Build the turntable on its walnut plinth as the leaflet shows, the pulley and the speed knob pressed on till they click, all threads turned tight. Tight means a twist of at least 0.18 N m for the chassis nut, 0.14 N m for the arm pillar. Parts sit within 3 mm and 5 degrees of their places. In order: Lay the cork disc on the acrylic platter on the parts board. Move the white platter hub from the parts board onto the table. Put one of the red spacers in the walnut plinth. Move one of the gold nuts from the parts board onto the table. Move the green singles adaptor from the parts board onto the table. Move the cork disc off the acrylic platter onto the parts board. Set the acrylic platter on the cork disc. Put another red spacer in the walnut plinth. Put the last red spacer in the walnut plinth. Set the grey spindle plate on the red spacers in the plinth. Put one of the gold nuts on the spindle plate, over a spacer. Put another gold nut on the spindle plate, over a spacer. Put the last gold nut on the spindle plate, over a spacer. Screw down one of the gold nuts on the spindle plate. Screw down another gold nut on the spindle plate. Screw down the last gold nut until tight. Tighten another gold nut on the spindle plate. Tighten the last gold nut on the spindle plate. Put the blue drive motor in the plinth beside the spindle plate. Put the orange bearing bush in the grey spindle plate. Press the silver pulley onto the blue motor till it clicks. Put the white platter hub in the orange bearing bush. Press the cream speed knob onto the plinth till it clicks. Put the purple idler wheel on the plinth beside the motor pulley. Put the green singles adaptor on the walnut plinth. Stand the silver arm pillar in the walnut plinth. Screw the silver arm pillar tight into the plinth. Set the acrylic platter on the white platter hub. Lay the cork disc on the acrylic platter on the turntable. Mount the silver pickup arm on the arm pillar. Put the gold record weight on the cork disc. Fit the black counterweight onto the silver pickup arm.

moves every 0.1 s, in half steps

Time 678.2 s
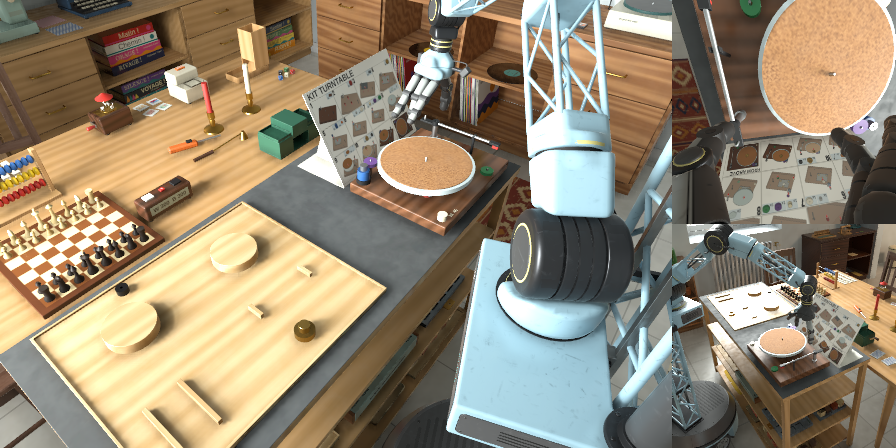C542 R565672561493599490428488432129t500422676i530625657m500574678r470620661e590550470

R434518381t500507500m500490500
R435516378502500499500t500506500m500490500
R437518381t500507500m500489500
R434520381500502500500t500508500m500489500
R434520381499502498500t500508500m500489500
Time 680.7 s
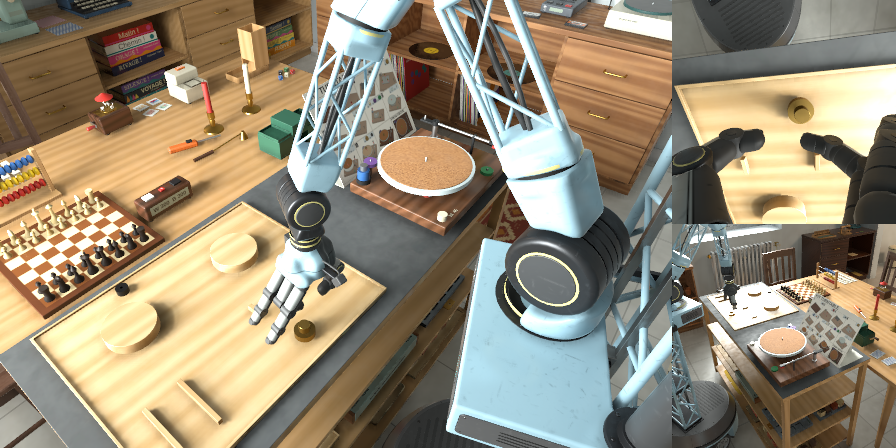C542 R483700409500600500424501434042t500465658i530623659m500530660r470622660e529524418

R479528460500502500500r500504496e451520483
R482526464r500505496e456518479
R490516477i500503497e473510485
R497506492r500503497e491502495
hold
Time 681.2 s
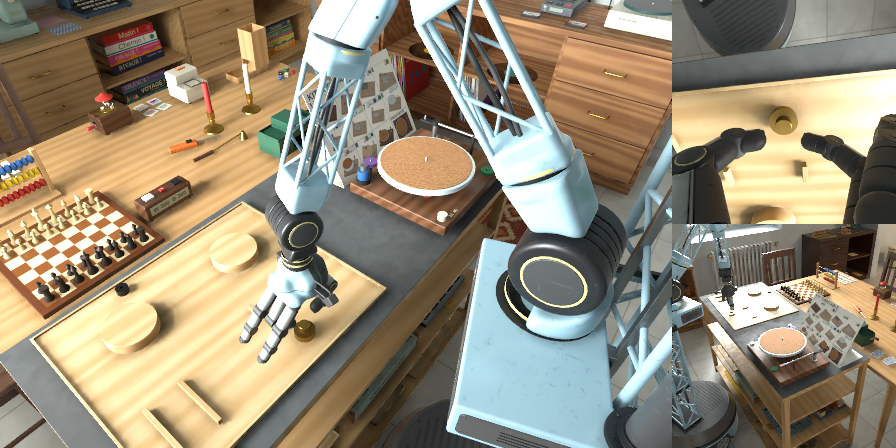C542 R480705403501600501424501435041t500466658i530622659m500531660r470625657e520528414

hold
R498518501
R500536503
R498546501
R500540500
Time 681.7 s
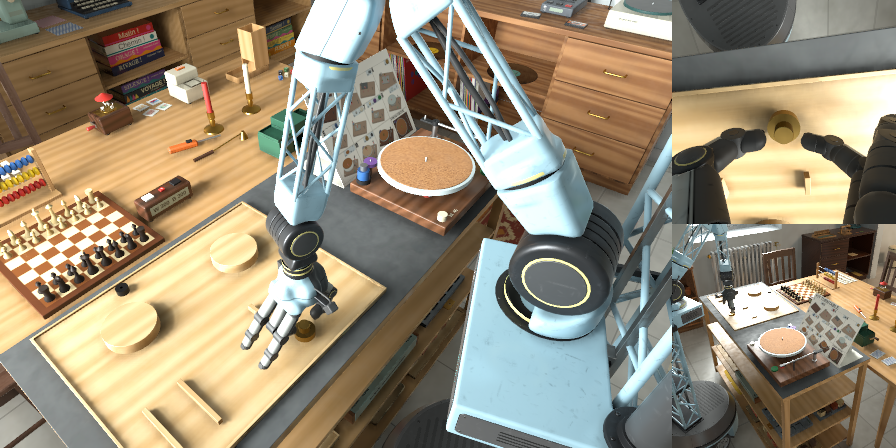C542 R479712404501600500424501435041t500466658i530622659m500531660r470625656e513532414

R502524499500500500500
hold
hold
hold
Rt500503500i500502498m500499500
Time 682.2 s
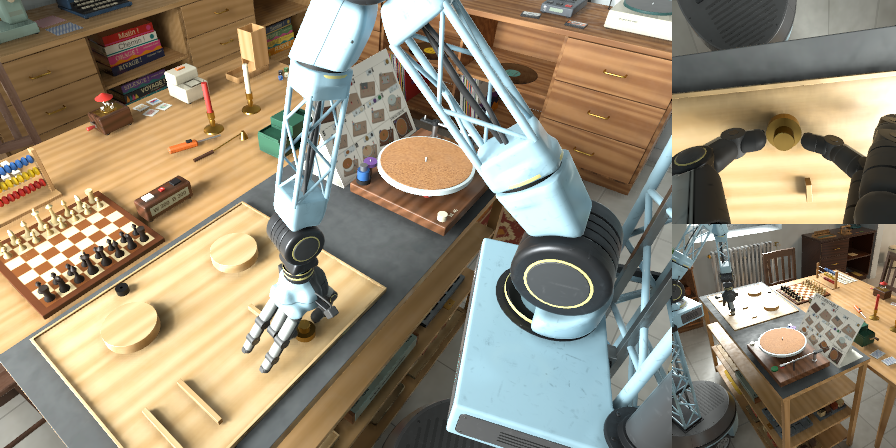C542 R479714403501600500424501435041t500466658i530622659m500531660r470625656e510534412

Rt500506500m500495500
hold
Rt500504500i500503497m500495500
Rt500503500m500496501
Rm500496501
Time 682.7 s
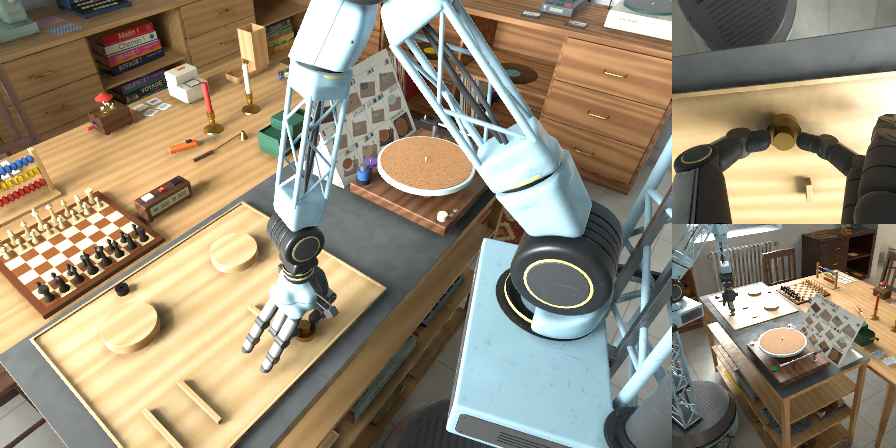C542 R479714403501600500424501435029t500472658i530621660m500525660r470625656e510534412

Rt500503500m500495500
Rt500503500m500495500
Rt500504500m500495500
Rt500504500m500500499
Rt500501499m500496498r500499501
Rt500506496i500501499m500487493r500494505
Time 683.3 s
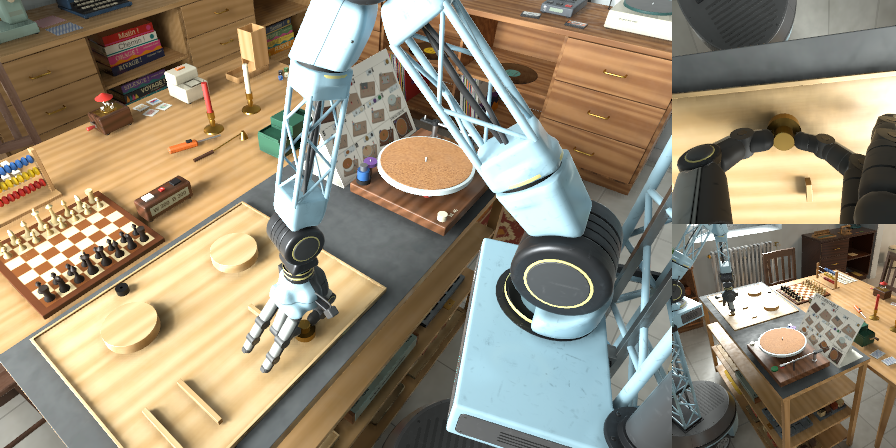C542 R479714403501600500424501435022t500476658i530621661m500521660r470625657e510534412

Rt500511493i500497502m500479488r500493506
Rt500513493i500494505m500477487r500493506
Rt500513493i500493505r500492506
Ri500495503m500478488r500492506
Ri500496503r500492506
